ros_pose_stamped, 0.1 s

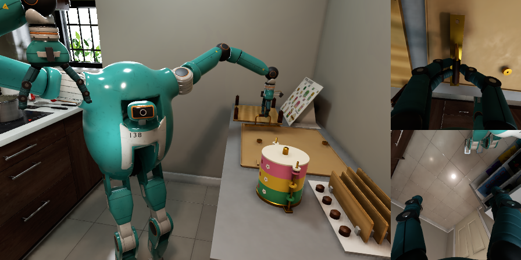R 288 -301 357, 0 0 -100, 0 100 0, 126, tips 0 -75 146, 12 74 147, -12 74 147. L 125 758 111, 0 -1 -100, 78 -63 0, 10, tips 0 14 145, 12 -13 146, -12 -12 147. Base. Camera 992 -353 519, -76 54 -36, 57 82 3
right_pose: {position: {x: 0.2879, y: -0.3005, z: 0.3570}, orientation: {x: 0.000, y: -1.000, z: 0.002, w: 0.001}}
right_gripper: {position: 0.1261}
right_thumb: {thumb_x: 0.0000, thumb_y: -0.0749, thumb_z: 0.1456}
right_index: {index_x: 0.0115, index_y: 0.0736, index_z: 0.1467}
right_middle: {middle_x: -0.0115, middle_y: 0.0736, middle_z: 0.1467}
left_pose: {position: {x: 0.1247, y: 0.7575, z: 0.1113}, orientation: {x: 0.903, y: 0.430, z: -0.003, w: 0.002}}
left_gripper: {position: 0.0096}
left_thumb: {thumb_x: 0.0000, thumb_y: 0.0142, thumb_z: 0.1450}
left_index: {index_x: 0.0115, index_y: -0.0127, index_z: 0.1464}
left_middle: {middle_x: -0.0115, middle_y: -0.0124, middle_z: 0.1466}
base: {forward: 0.0000, left: 0.0000, turn_left: 0.000}

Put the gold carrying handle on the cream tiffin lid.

right_pose: {position: {x: 0.2885, y: -0.3009, z: 0.3565}, orientation: {x: 0.000, y: -1.000, z: 0.002, w: 0.001}}
left_pose: {position: {x: 0.1576, y: 0.7225, z: 0.1333}, orientation: {x: 0.873, y: 0.488, z: -0.003, w: 0.003}}
left_gripper: {position: 0.0000}
left_thumb: {thumb_x: 0.0000, thumb_y: -0.0066, thumb_z: 0.1351}
left_index: {index_x: 0.0115, index_y: 0.0026, index_z: 0.1391}
left_middle: {middle_x: -0.0115, middle_y: 0.0039, middle_z: 0.1392}
